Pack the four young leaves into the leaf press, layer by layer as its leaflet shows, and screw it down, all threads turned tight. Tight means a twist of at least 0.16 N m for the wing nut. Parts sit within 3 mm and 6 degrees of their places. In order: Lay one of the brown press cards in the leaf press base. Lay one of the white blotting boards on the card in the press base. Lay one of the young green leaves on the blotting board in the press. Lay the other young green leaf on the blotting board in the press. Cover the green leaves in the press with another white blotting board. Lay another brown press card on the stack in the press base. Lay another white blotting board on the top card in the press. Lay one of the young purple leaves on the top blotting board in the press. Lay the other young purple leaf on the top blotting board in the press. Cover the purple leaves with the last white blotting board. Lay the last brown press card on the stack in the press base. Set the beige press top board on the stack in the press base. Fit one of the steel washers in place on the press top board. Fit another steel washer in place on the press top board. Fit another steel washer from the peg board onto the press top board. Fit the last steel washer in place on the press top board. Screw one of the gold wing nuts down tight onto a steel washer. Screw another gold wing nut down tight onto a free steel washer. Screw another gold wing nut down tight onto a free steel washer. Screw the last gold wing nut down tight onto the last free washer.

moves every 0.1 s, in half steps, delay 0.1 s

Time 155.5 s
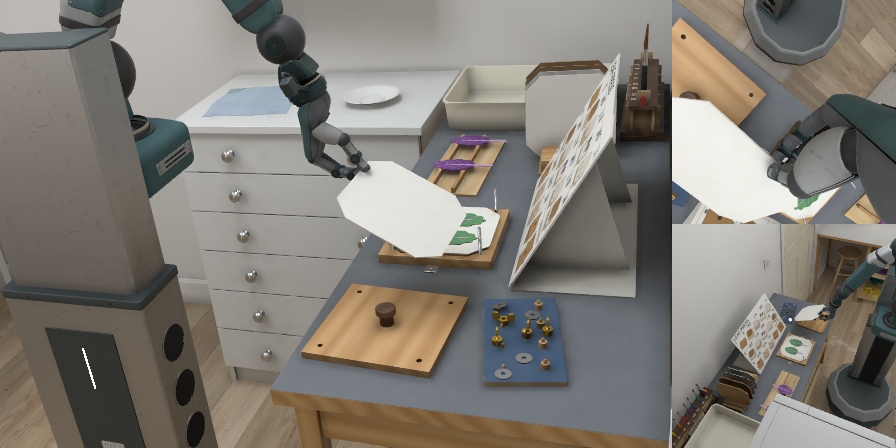C525 R495621556577555469453583530000t515544622i521554624m503554623e419496577

B515500500
R500500502 B530500500
B544500500
B554500500
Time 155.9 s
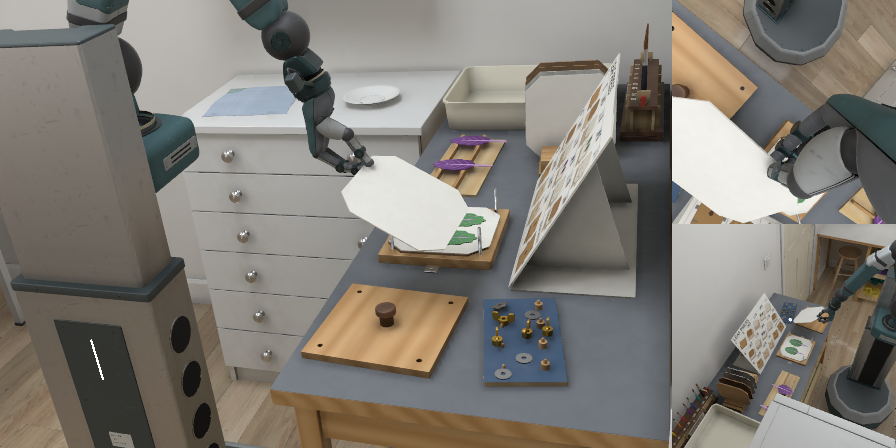C525 R497621563578555469453583530000t515544622i521554624m503554623e421496582

B559500500
B559500499
B552500499
B541500499
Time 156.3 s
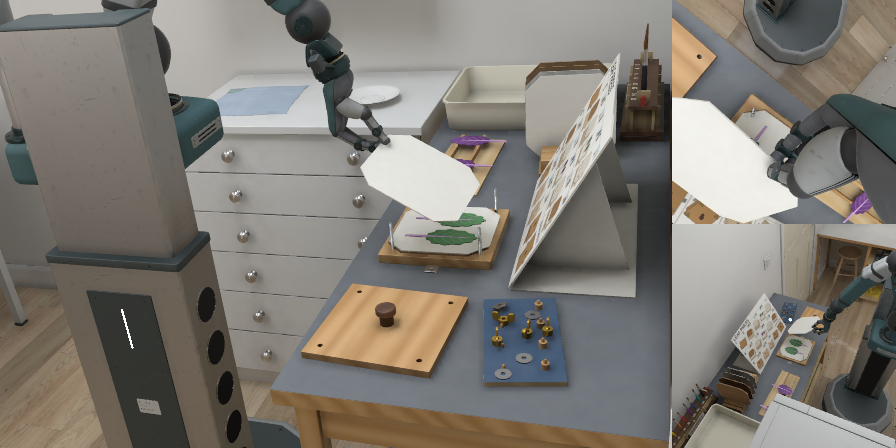C525 R505621586577555469453583530000t515544622i521554624m503554623e428496604

B526500500
hold
hold
hold
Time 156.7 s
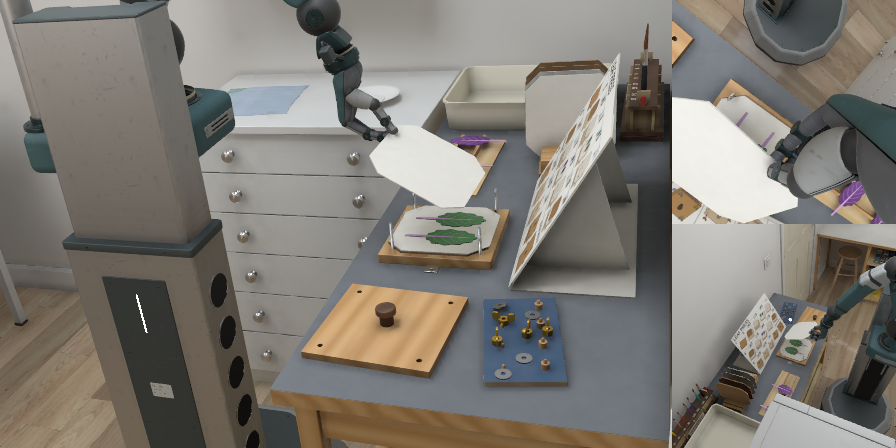C525 R508621595577555469453583530000t515544622i521554624m503554623e432496616

Rt503528484i499477487m502491495
hold
hold
hold
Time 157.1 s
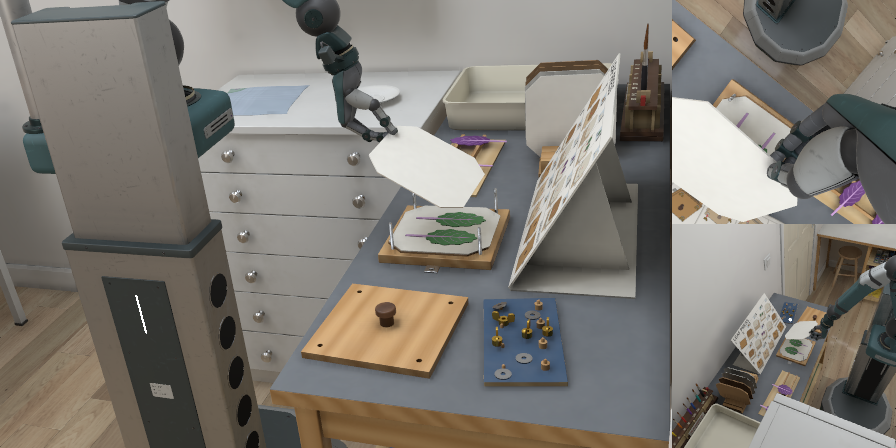C525 R508621594577555469453583530000t515544622i520554624m505555623e432496615

R504540512498494492500
R507580526495488482500
R509600530493486480500
R509592526495488482500
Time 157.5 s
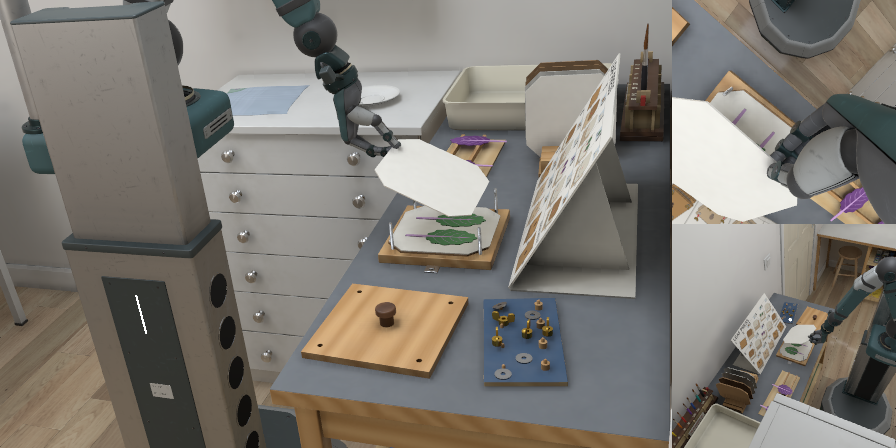C525 R510631597583548472458587526000t515544622i520554624m505555624e440499614

R509570518498492488500
R508550508498496494500
R508540502
R508538498500500498500
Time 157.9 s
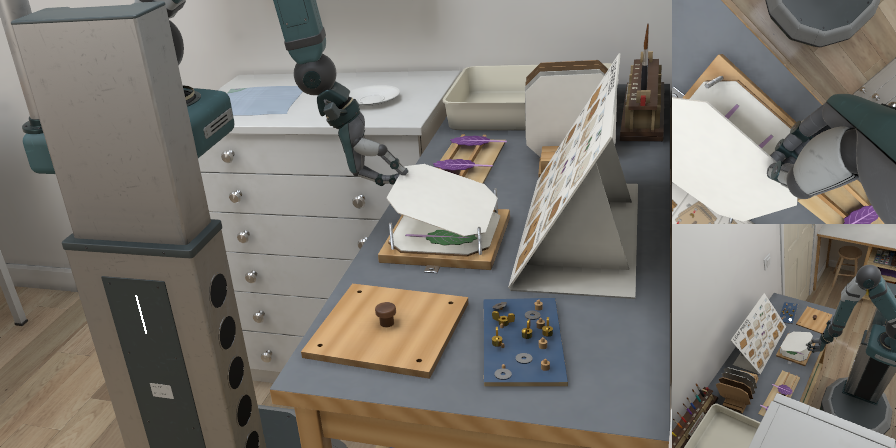C525 R512643600587542475463590522000t515544622i520554624m505555624e457509613

R504536500500500492500
R498534502498500486500
R492532502497502482500
R492530502499502480500t502522489i499483491m500493496
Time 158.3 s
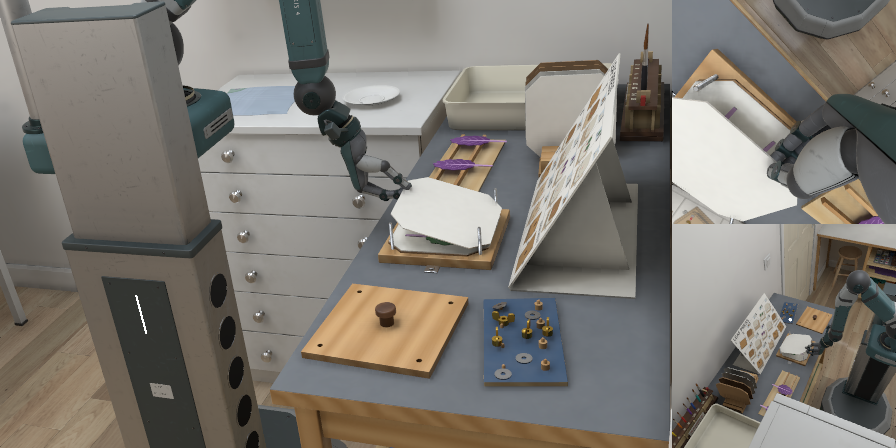C525 R512652600590536474469593521000t515544622i520554624m505555624e466517612

R494520502500502486500t501508497i500494498m500497499
Rt500499500i498501500m500501500
Rt500497500i496504500m500503500
Ri499503500
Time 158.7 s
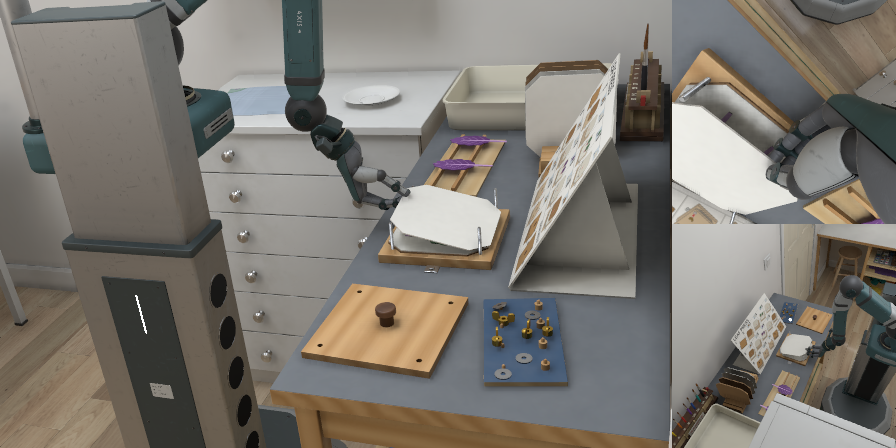C525 R512655600592528473477595522000t515541623i521555624m505556624e472523611

Ri500502500
Ri500501500
Ri500499500
hold
Ri500499500
Rm500499500
Rm500498500
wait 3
R500500502
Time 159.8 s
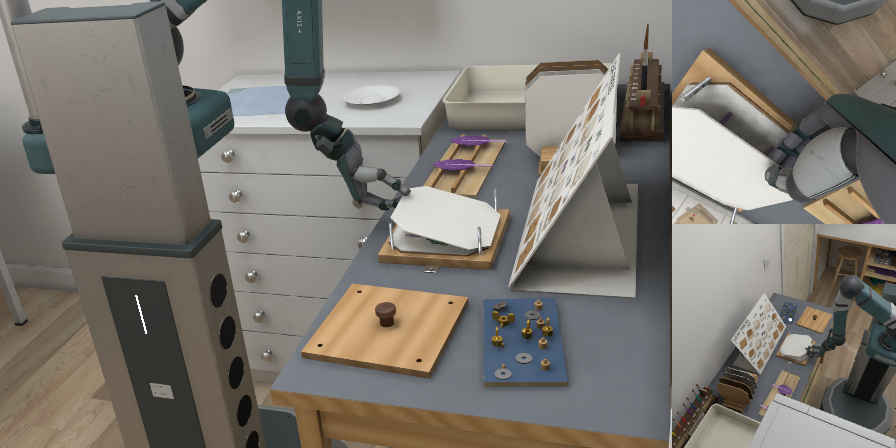C525 R512655600592528473477595522002t516540622i520556624m505557624e472523611

hold
R498500502m500499499
hold
hold
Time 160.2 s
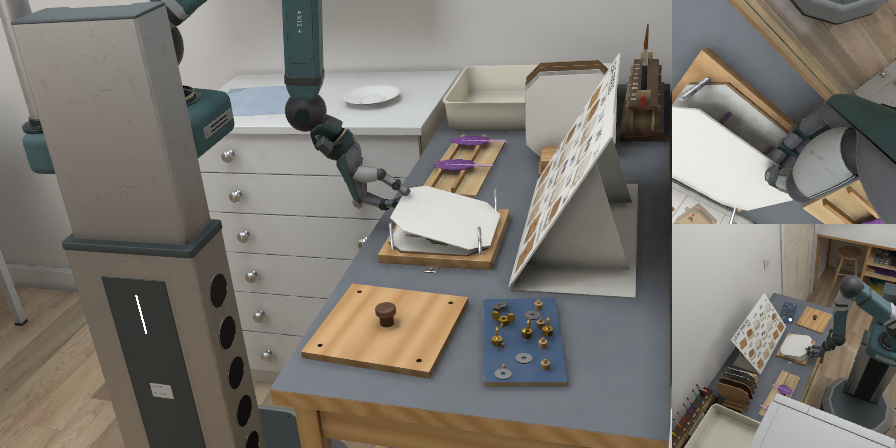C525 R511655600592528473477595522002t516540622i520556624m505557624e472523612

hold
hold
hold
R500508502500498504500
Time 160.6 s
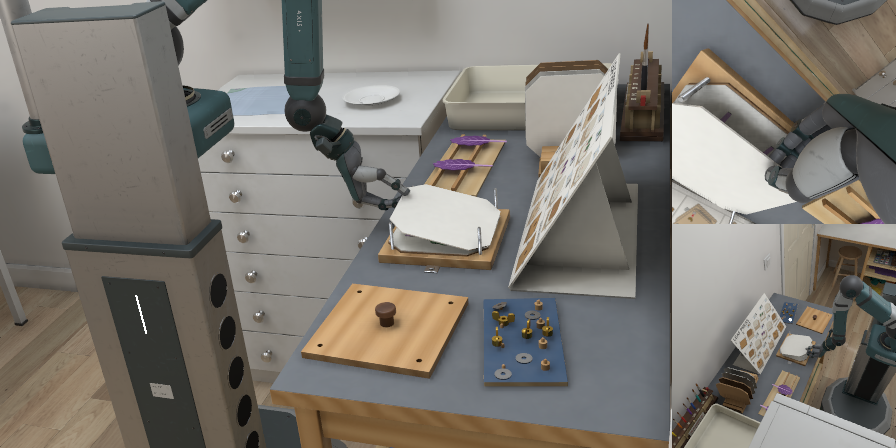C525 R511655600592528473477595522002t516540622i520556624m505557623e472523612

R498516502500498510500
R498520502502500512500m500500501
R496520502502500512500
R488514504500500510500
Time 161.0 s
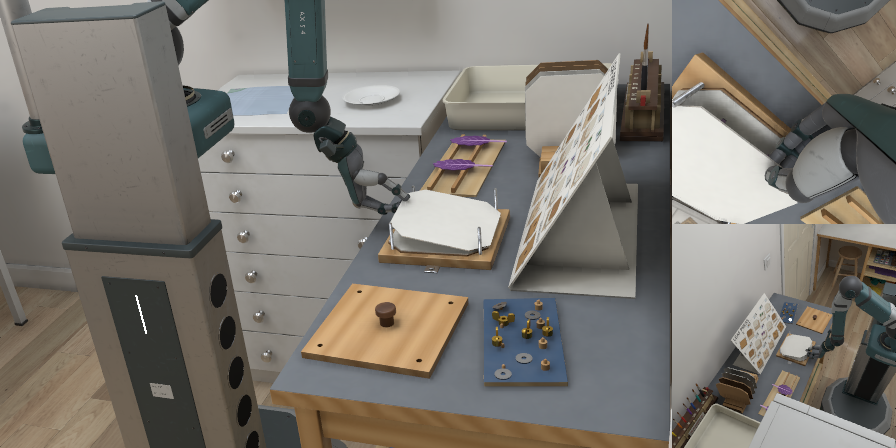C525 R511658601590534474471593522002t516540622i520556624m505557624e472524612

R482506507500498508500
R478500509500498508500m500499499
R478496509502498510500
R478488509502500514500
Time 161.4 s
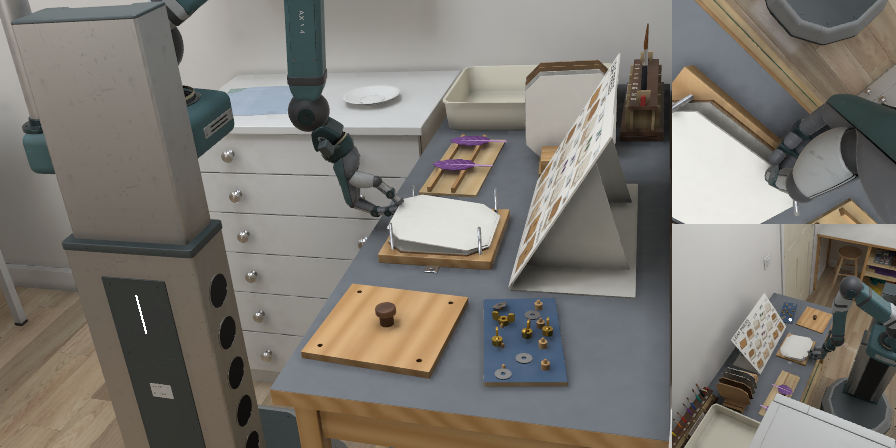C525 R507660602588540475465591522002t516540622i520556624m505557624e472524612

R478478507503500520500t500497500i500501500m500502500
R484460506503498526500t500495501i500503501m499503501
R490444504503498528500
R494434502503500530500t500496502
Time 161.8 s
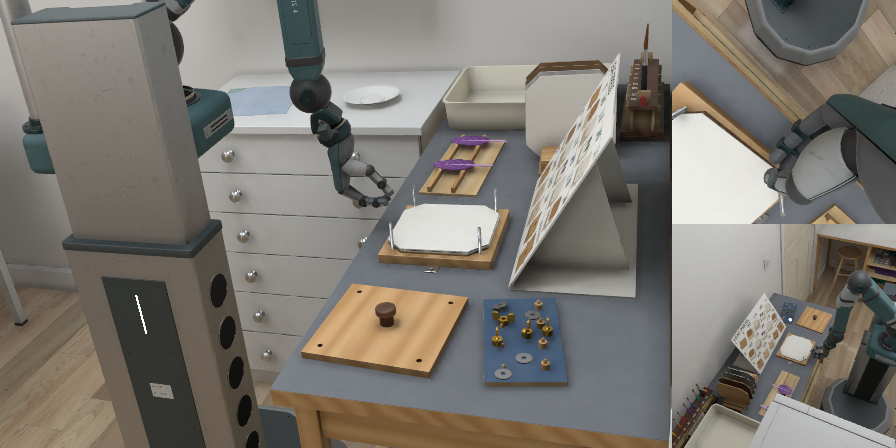C525 R503654604581553477451584524007t515537623i520558625m505558624e465516614

R496438502503500528500i501501500m499501501
R498460502503500518500
R500484500
Ri500501500
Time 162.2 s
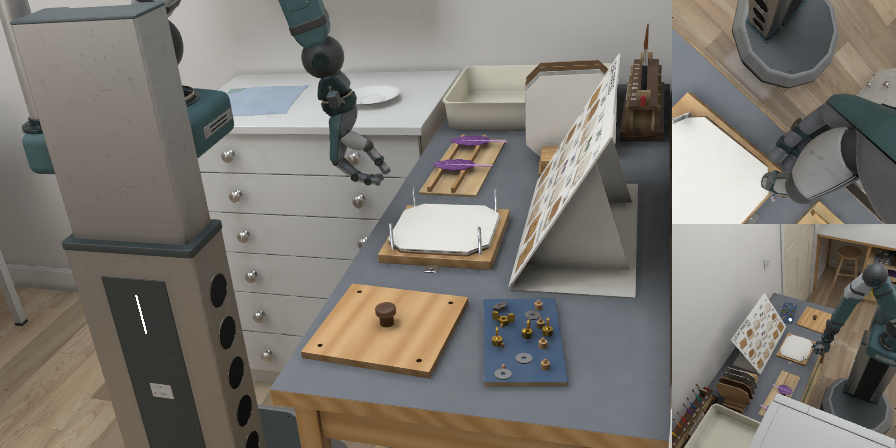C525 R502644604573565478439576525011t515533625i521559625m504560625e452505615

hold
hold
hold
R502500496504514502500t500491500i500509500m500509500
R502498492506528504500
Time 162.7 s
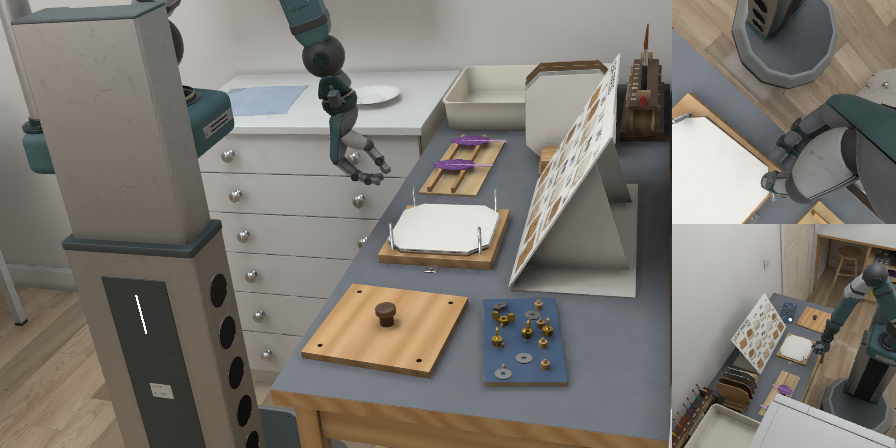C525 R502644604572566478439575526012t515533625i521561625m504560625e452505615

R502498492508536506500
R502496492508538506500
R502498492506536506500
R502498490506536506500
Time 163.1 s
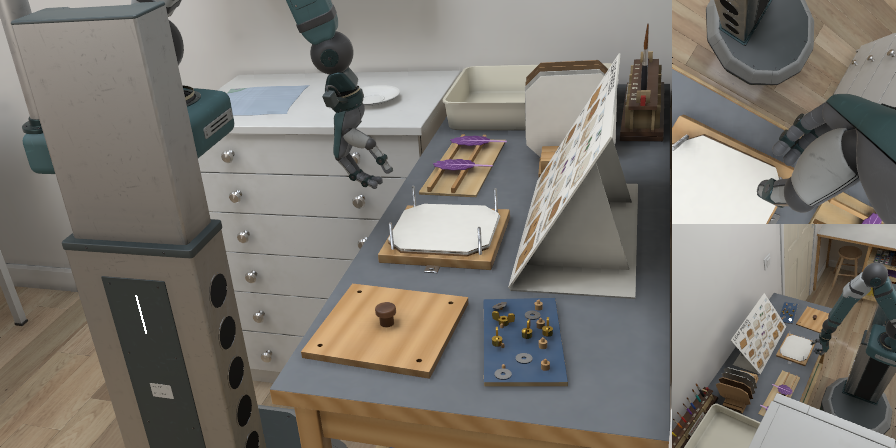C525 R502644602562570464445571545029t515525625i521569625m504569625e452505615

R502498490506536506500
R502496490506536504500
R504496490504536504500
R504498490504536506500
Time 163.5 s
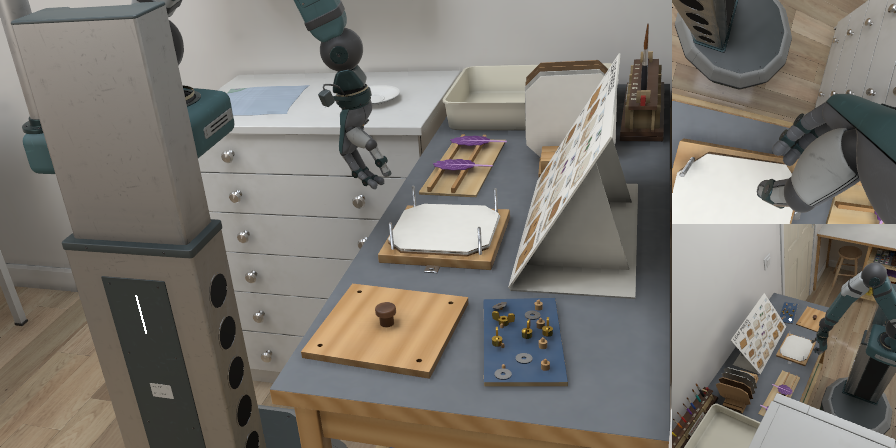C525 R501643599548574453457567560030t515525625i521569625m504569625e453506614

R504498490504538506500
R502498492504538506500
R502498490504536506500
R504498490504536506500
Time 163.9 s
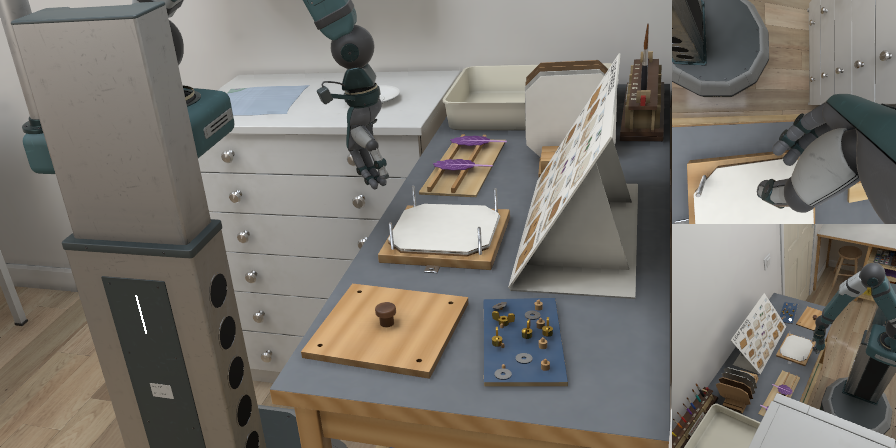C525 R501643597531577444472563572030t515525625i521569625m504569625e454507614

R504498490502536504500
R504498490502536504500
R502498490502536506500
R504498488502536506500
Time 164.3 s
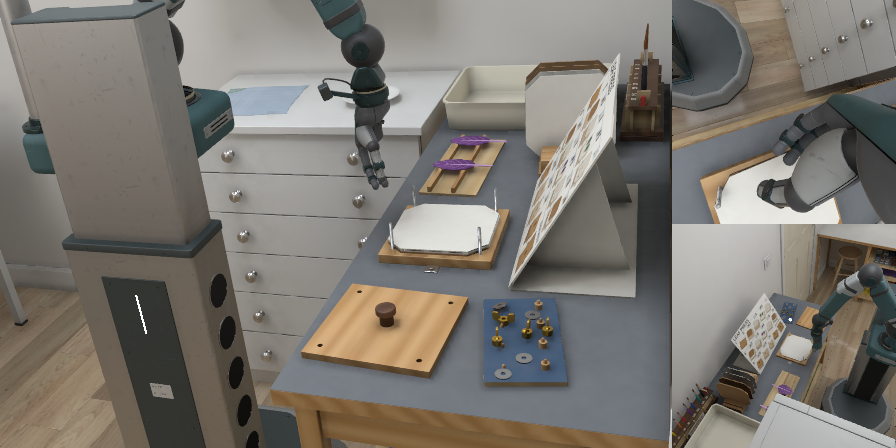C525 R501643595513579440490561578030t515525625i521569625m504569625e456508612

R504506488502536506500
R504518490502534504500
R502540494500524502500
R502558496500512502500
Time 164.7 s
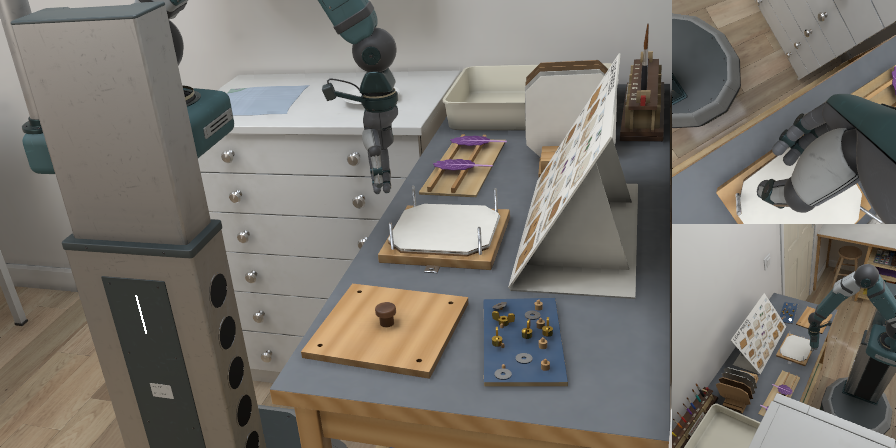C525 R501644593497580440505560580030t515525625i521569625m504569625e459511610

R500568498
R500566500
R498550500
R500530500
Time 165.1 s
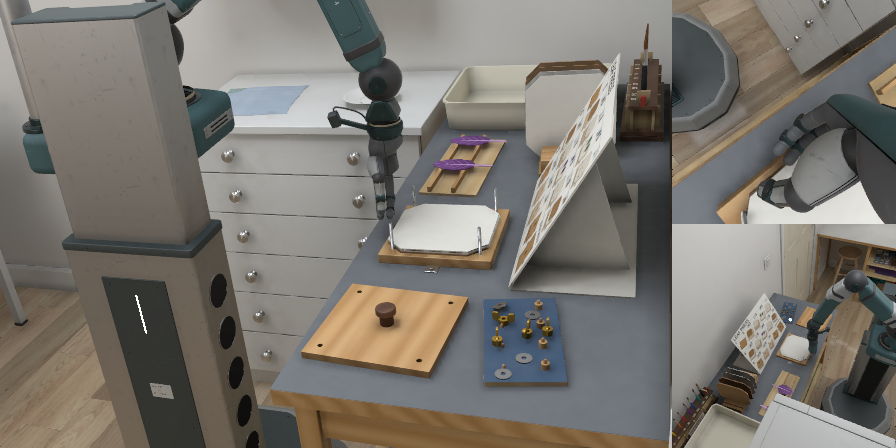C525 R501659592492580440509560579030t515525625i521569625m504569625e467519608

R500512500500500498500
hold
R502498500
R506498500
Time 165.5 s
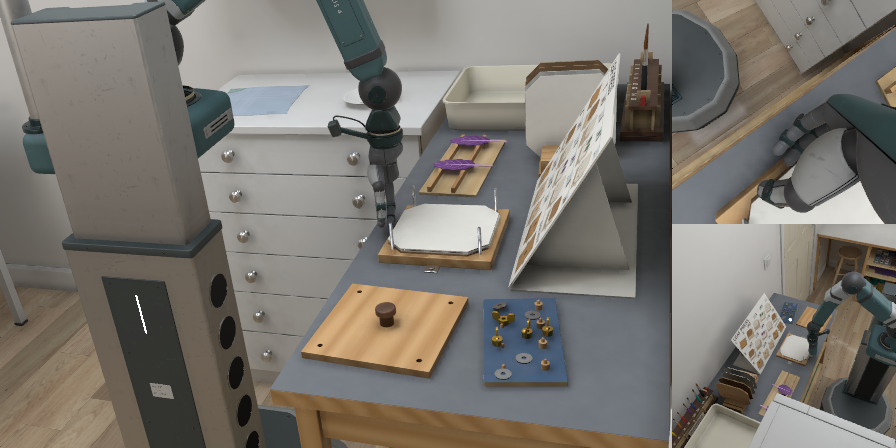C525 R501661592493580440509560579030t515525625i521569625m504569625e470522608

R508500498
R506500498
hold
R500498500
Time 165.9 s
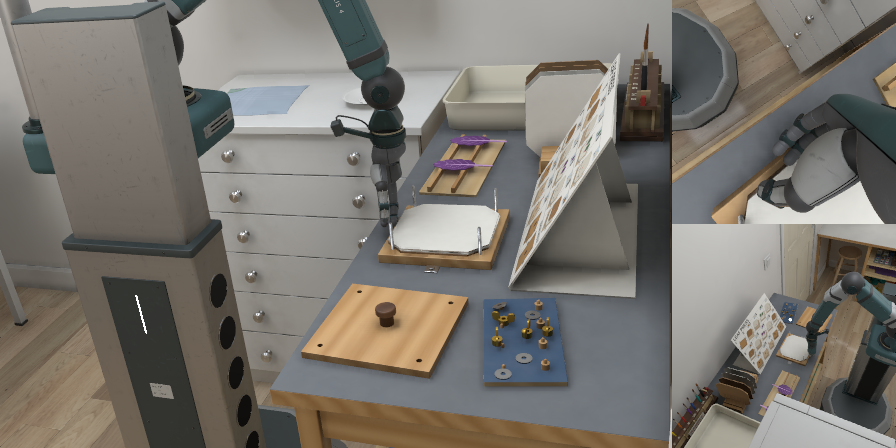C525 R503661592493580440509560579030t515525625i521569625m504569625e470522607

R494484502
R490464502
R494436502
R508420500
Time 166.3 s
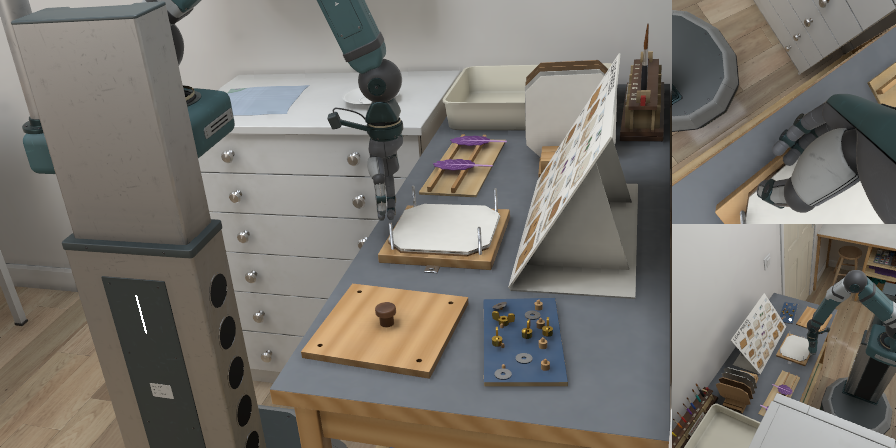C525 R501656592493580440509560579030t515525625i521569625m504569625e468519608

R534428497
R562448494500498500500
R582468492
R582480492500498502500
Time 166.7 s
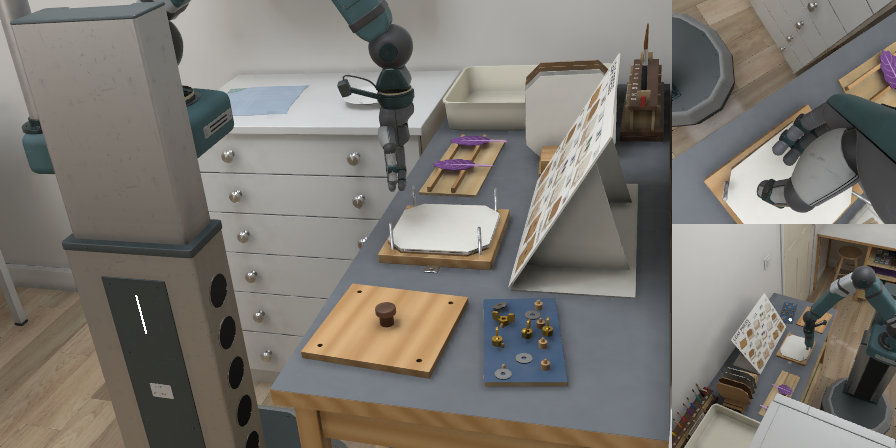C525 R508643592494580440509560579030t515525625i521569625m504569625e461513610

R554490494
R520498497
hold
hold
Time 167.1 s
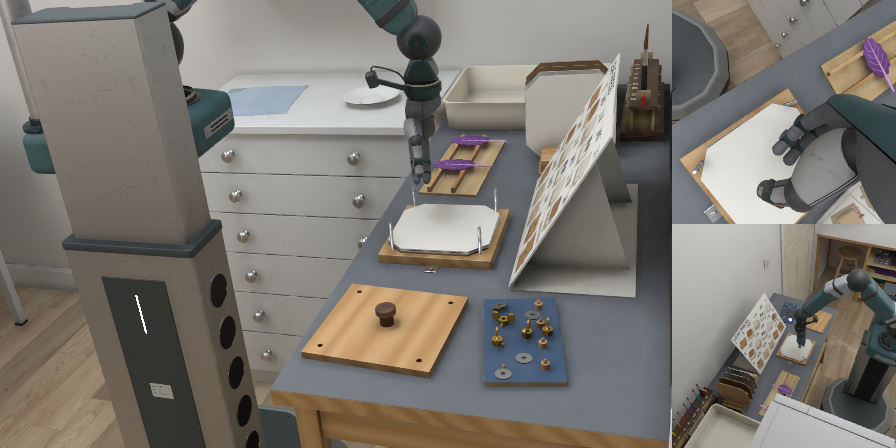C525 R519641590493580440508560580030t515525625i521569625m504569625e465517609

hold
R511496526498494486500t500507500i500496500m500495500
R517492552495488472500
R520490565495484466500i500496500m500495500
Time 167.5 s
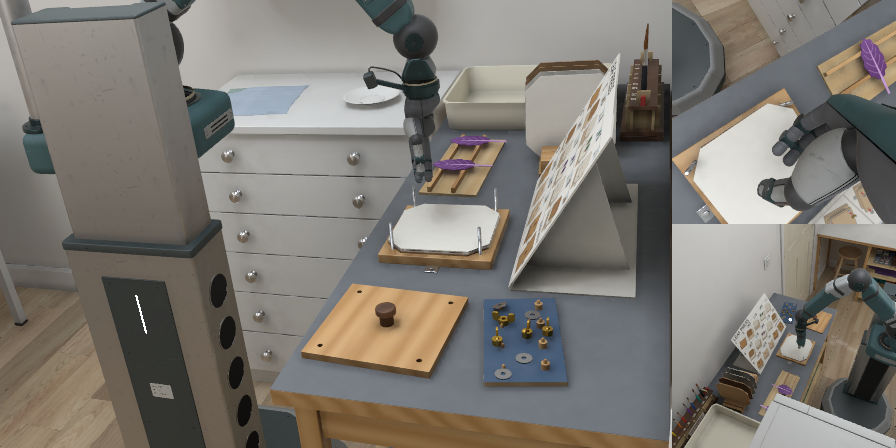C525 R520641592497580440509560579028t515526625i521568625m504568625e465516610

R520490565497484464500t500504500i500496500m500496500
R524490565497486464500i500496500
R524490567499486464500i500501500m500499500
R522492569499486466500t500506498i500498499m500498499
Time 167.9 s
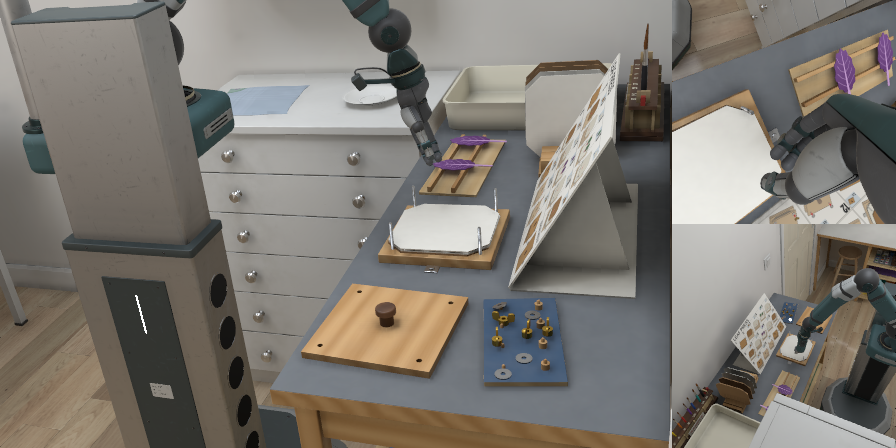C525 R527638606526575439516559579015t515533625i521562625m504562625e459511617

R522492567501486466500t500500499i500498500m500499500
R524492567501486464500t500499500
R524492567503486464500
R522494569503486464500
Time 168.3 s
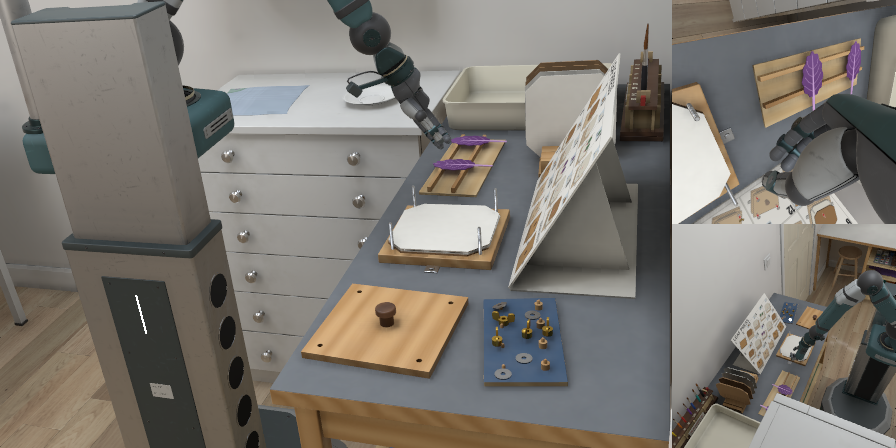C525 R532636620550565443523554581012t515534624i521561625m504561625e457509623

R522494569505486466500
R524494569507486466500
R524494567507488464500
R526494567507488464500
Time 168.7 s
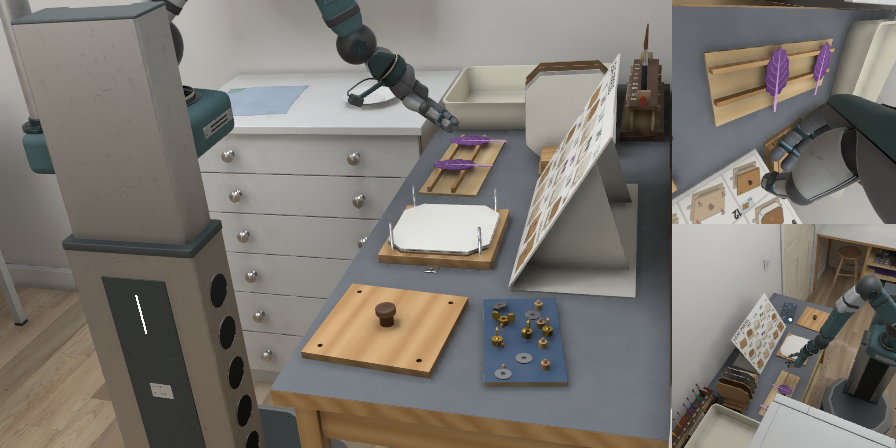C525 R538634634569553451527544585013t515533624i521561625m504561625e459511629

R526494567509488464500
R526494569509488466500
R524494569509488466500
R526494567511488464500
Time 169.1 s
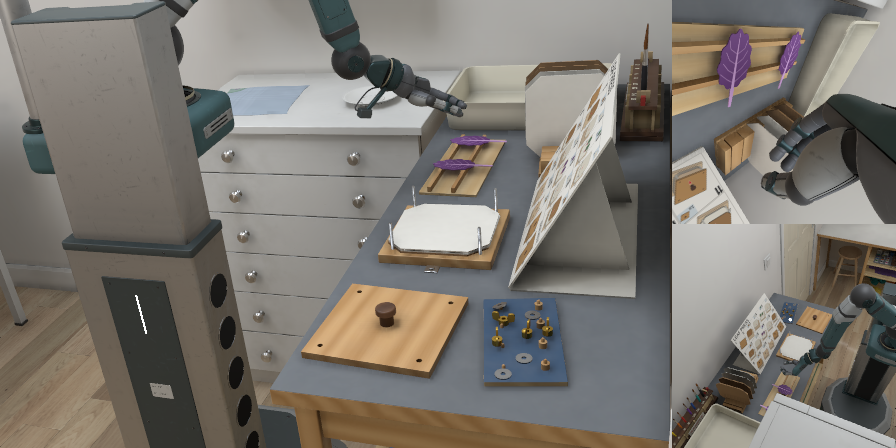C525 R545632647584536460530532590013t515533624i521561625m504561625e464516635

R526496567511488464500
R528496569511488466500
R528496569513490466500
R528496573515490466500
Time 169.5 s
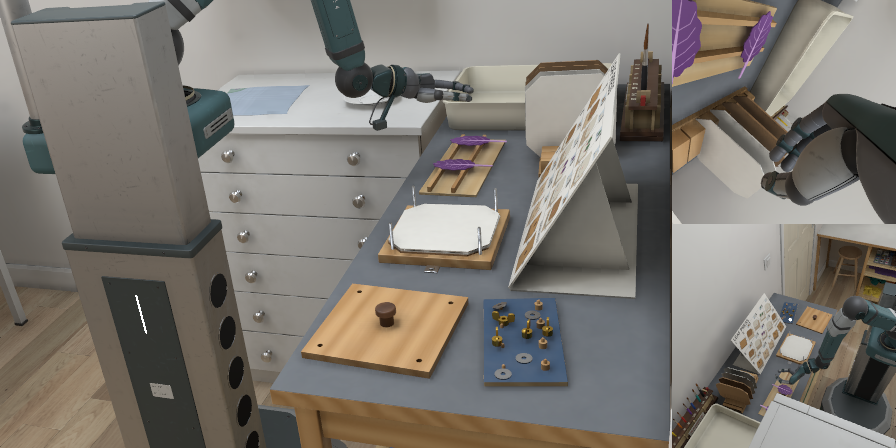C525 R551630661593517469529517594013t515533624i521561625m504561625e471526642

R530500579513488468500
R534508587511488472500
R541516595509488478500
R547530591506488486500
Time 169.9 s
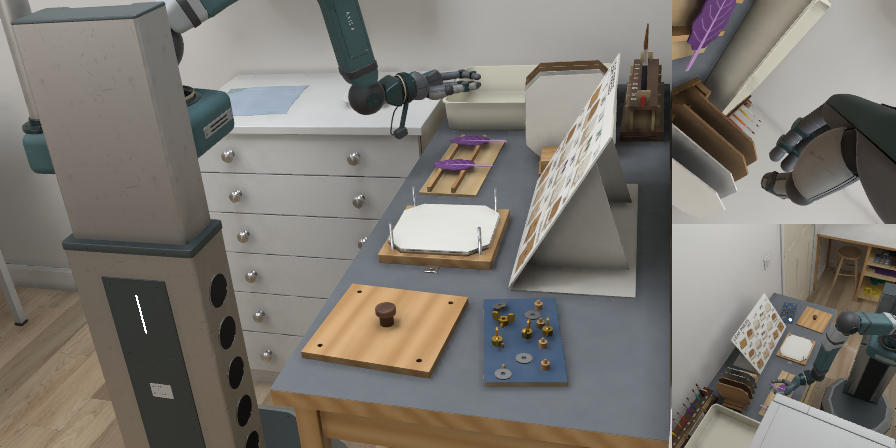C525 R558630678597499477523502597013t515533624i521561625m504561625e476539651

R554540576
R563546544500498500500
R566544514500502502500
R544530501
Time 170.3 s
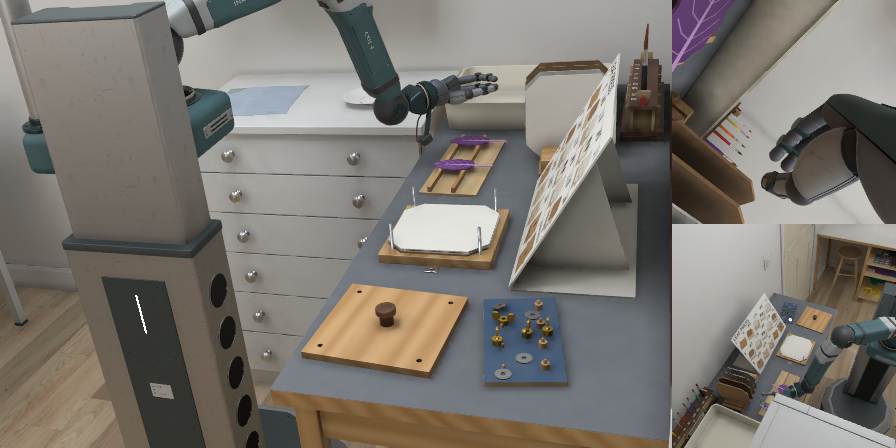C525 R571638690598494480520500598013t515533624i521561625m504561625e480555656

R518512499
hold
hold
R520500499500502500500
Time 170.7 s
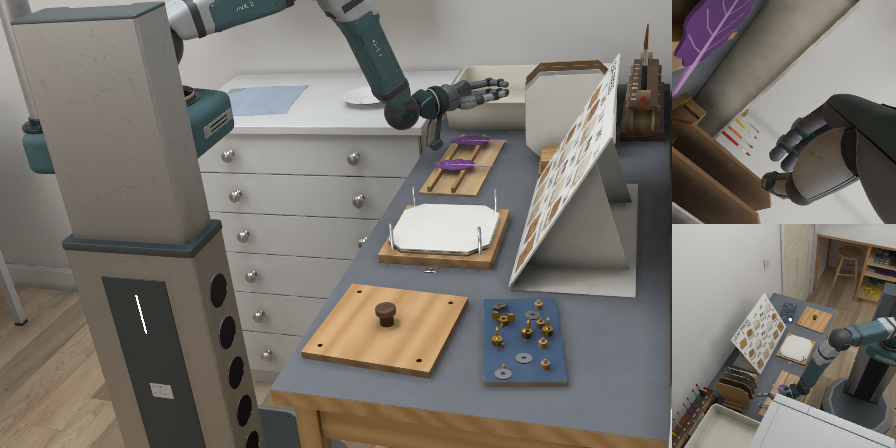C525 R575641690598495479521500598013t515533624i521561625m504561625e482560656

R542500499
R550500497500504502500
R546500495500504502500
R542500493
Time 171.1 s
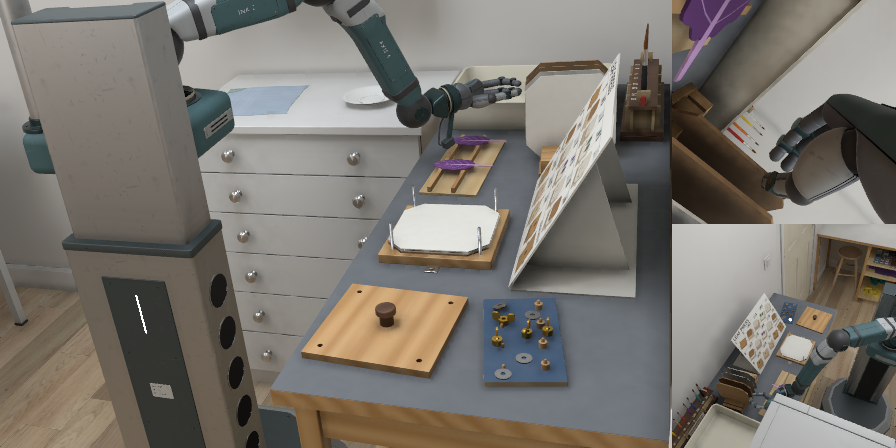C525 R583641689597495477523500597013t515533624i521561625m504561625e483563655

R534502493500502500500
R520500497500502500500
hold
hold
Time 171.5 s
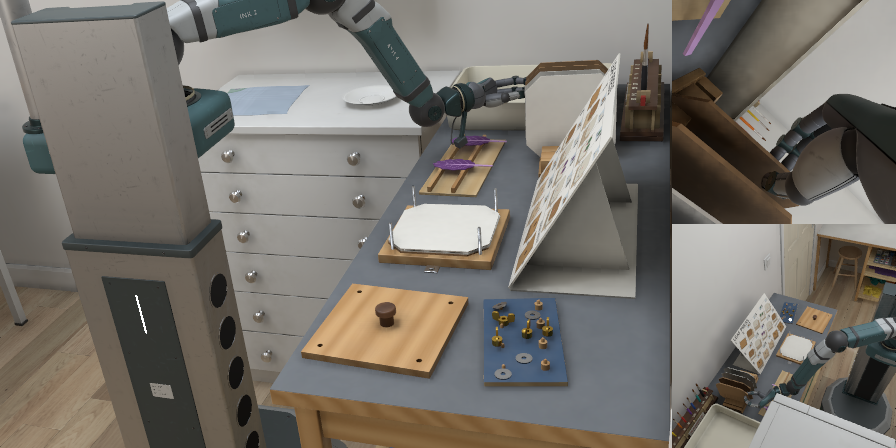C525 R589641688597495476525500597013t515533624i521561625m504561625e484567653

R500500500t500504500i500496500m500496500
Rt501508498i500496499m501497499
Rt500503500i500497500m500497500
Rt501509497i499495498m500497498
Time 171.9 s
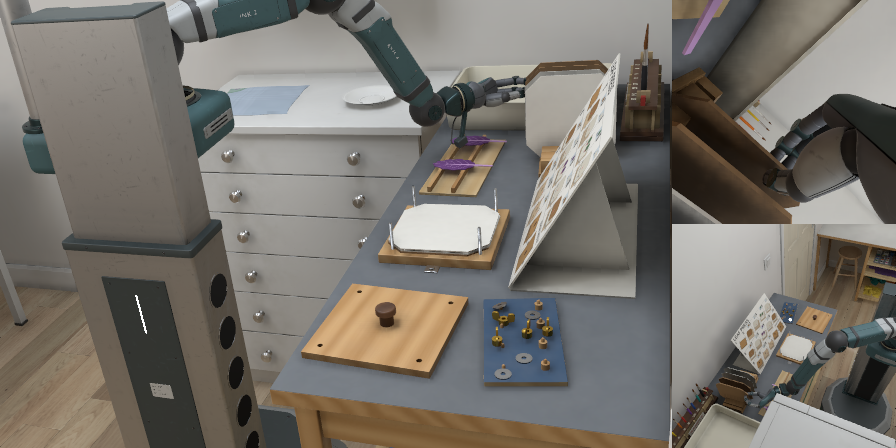C525 R589641688597495475525500597005t516538624i521557625m504558625e484567653

Rt499498501i500500501m500499501
Rt500504498i500497499m500498499
Rt500508497i500494498m500497499
hold
Rt501511496i499494497m500497498
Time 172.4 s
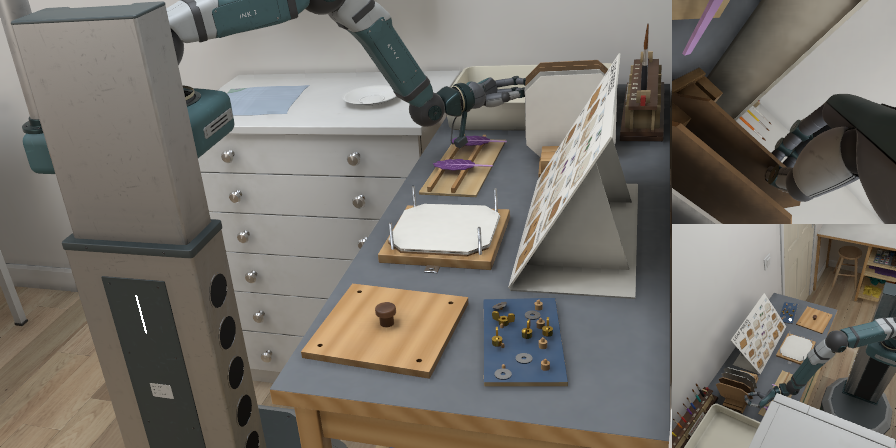C525 R589641688597495475525500597001t516540623i521555624m504556625e484567653

Rt503521491i499487494m501493497
Rt504532483i499480490m501489495
Ri499479490m501489495
Ri499479489m500488494
Rt505531482
Ri499479489
R500496500
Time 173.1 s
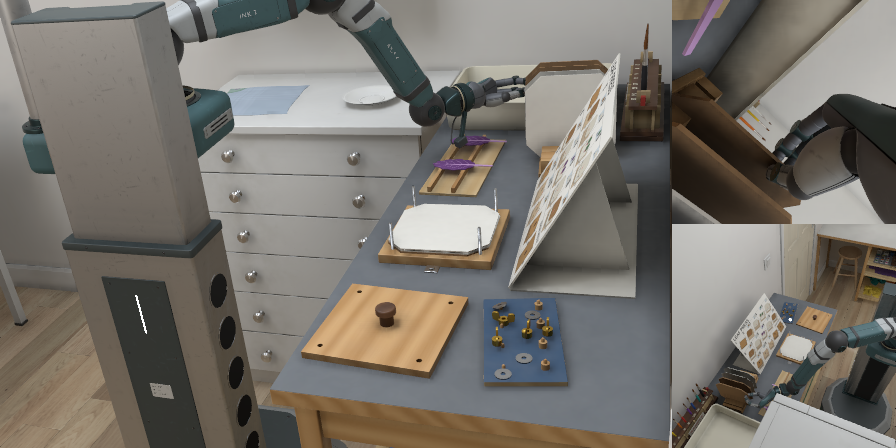C525 R588641688597495476524500597000t515542623i521554624m503555624e484567654

R500474500
R498450500
R488434502498500500500
R474434505494498502500
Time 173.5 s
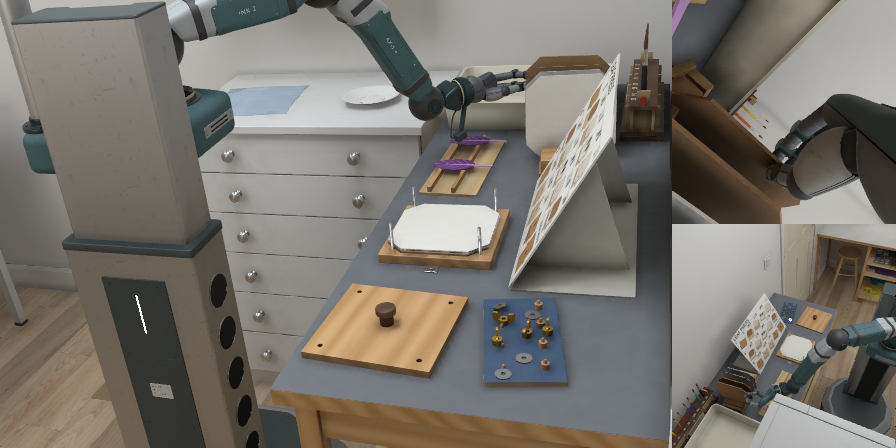C525 R588636688597495476524500597000t515542623i521554624m502555624e483562653

R446440512490496504500
R420446516486492504500
R406450519482490505500
R404450519480490505500
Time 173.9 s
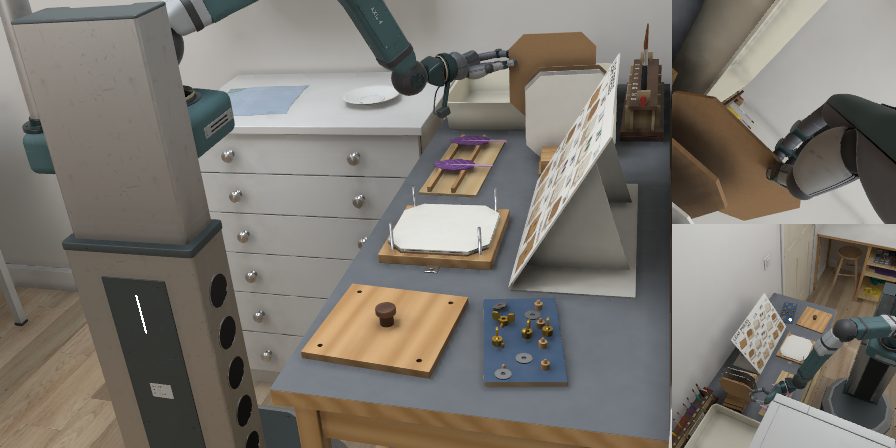C525 R578624691598496479521507598000t516542622i521555624m502555624e478545654

R406452519480488505500
R404452517480488505500
R404456505476488507500
R406460489472490507500
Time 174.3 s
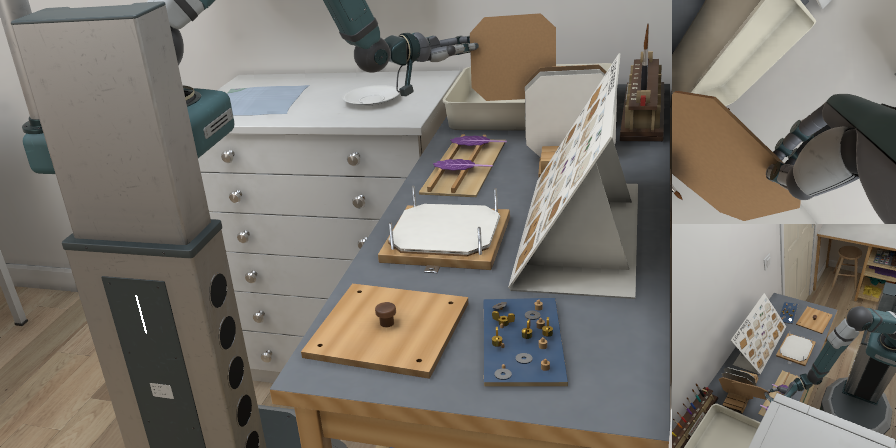C525 R558614695599497488512521597000t516542622i521555624m502555624e466527654

R421474462468494507500
R438488440466498509500t504531483
R456502421464502511500
R467508409464504511500
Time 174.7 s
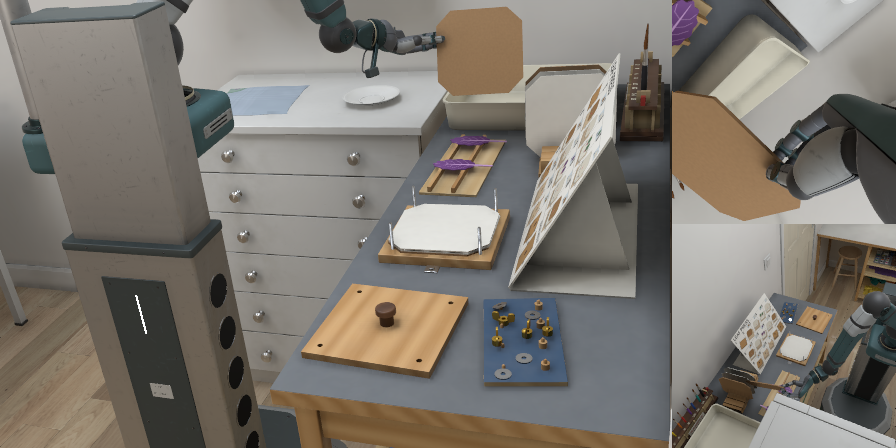C525 R541608689600501493506542590000t516542622i521555624m502555624e454512649

R471512403464504513500
R471512401466504513500
R471512399466504515500
R471512397466504517500
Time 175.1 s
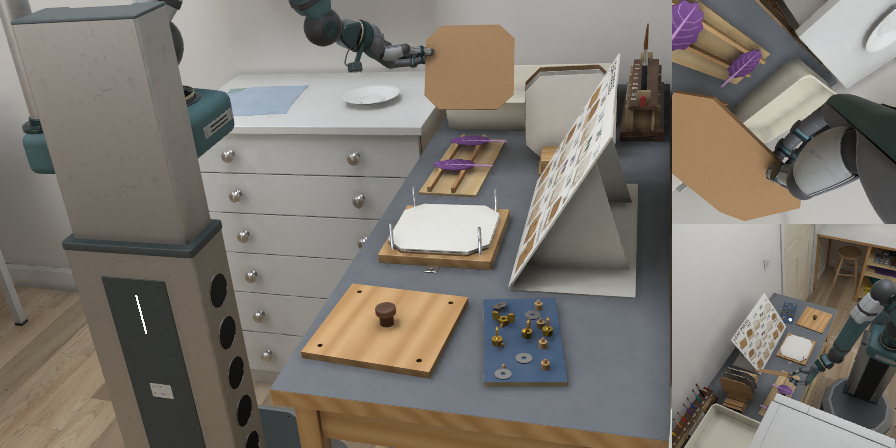C525 R533610671599507490503564577000t515542623i521555624m502555624e447505640

R471512397467504519500
R471512395469504521500
R471512393469504521500
R471512391471504523500
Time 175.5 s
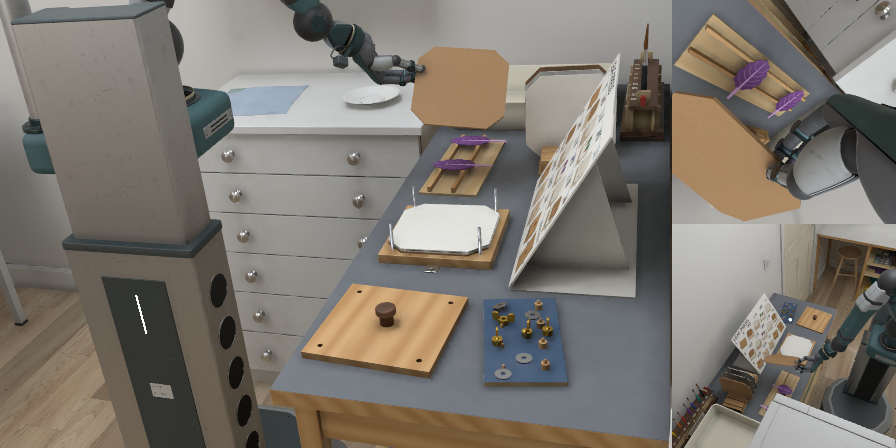C525 R527613651598517486495580560000t515542623i521555624m502555624e440500632

R471512389473506525500
R469512389475506527500
R469512389477506529500
R471512389479504529500
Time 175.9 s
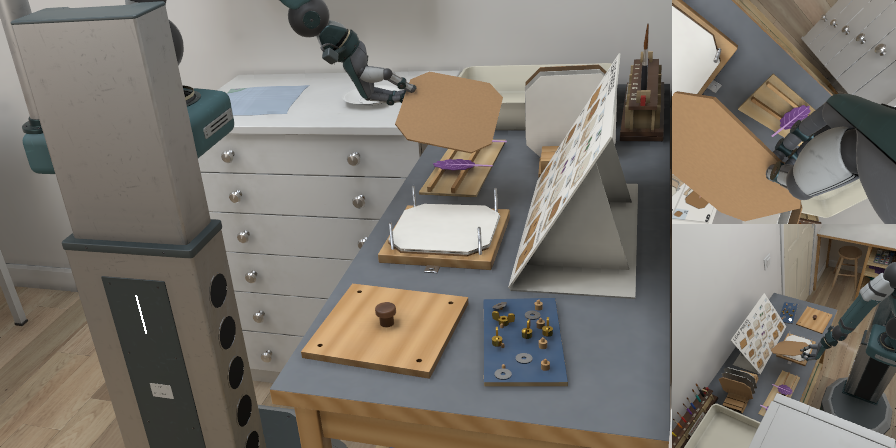C525 R520616630593529479482588544000t515542623i521555624m502555624e434497625

R471512389481504529500t503531483i499478489
R469512387485506530500
R469512387489506532500
R471510393491506530500
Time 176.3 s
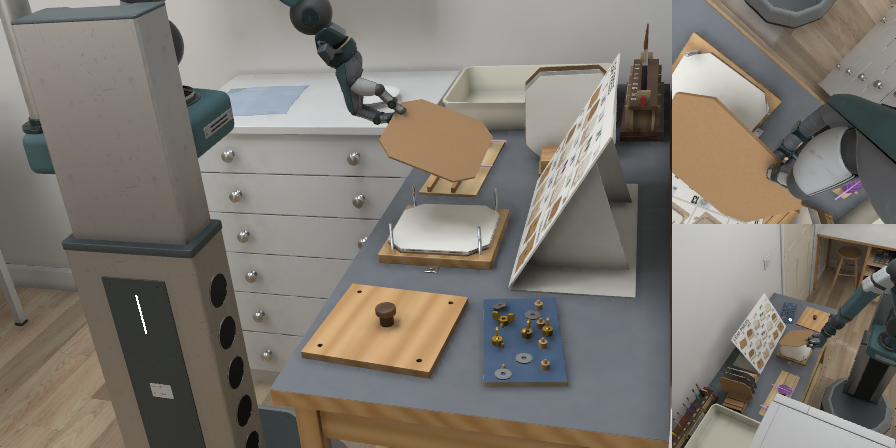C525 R513619609585545472465588533000t515542622i520555624m502554624e431496619

R482508426495504520500
R493504464
hold
hold
